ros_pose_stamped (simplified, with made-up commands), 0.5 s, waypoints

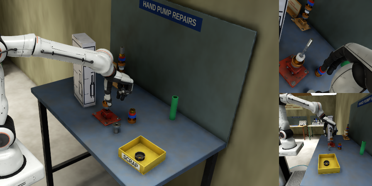R 585 -101 181, 0 1 -100, 98 19 0, 60, tips 21 26 177, 34 107 178, 9 107 178, -14 57 94, -30 55 84. Camera -286 -1073 981, 63 59 -50, 71 -70 7
pose: {position: {x: 0.5853, y: -0.1014, z: 0.1812}, orientation: {x: -0.637, y: -0.771, z: -0.002, w: 0.003}}
gripper: {position: 0.0597}
thumb: {thumb_x: 0.0209, thumb_y: 0.0260, thumb_z: 0.1767}
index: {index_x: 0.0336, index_y: 0.1071, index_z: 0.1784}
middle: {middle_x: 0.0085, middle_y: 0.1070, middle_z: 0.1780}
ring: {ring_x: -0.0141, ring_y: 0.0569, ring_z: 0.0941}
little: {little_x: -0.0302, little_y: 0.0552, little_z: 0.0843}

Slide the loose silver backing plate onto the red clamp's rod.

pose: {position: {x: 0.5765, y: -0.1253, z: 0.0731}, orientation: {x: -0.672, y: -0.741, z: 0.001, w: -0.001}}
gripper: {position: 0.0596}
thumb: {thumb_x: 0.0210, thumb_y: 0.0254, thumb_z: 0.1767}
ring: {ring_x: -0.0142, ring_y: 0.0570, ring_z: 0.0932}
little: {little_x: -0.0305, little_y: 0.0551, little_z: 0.0846}
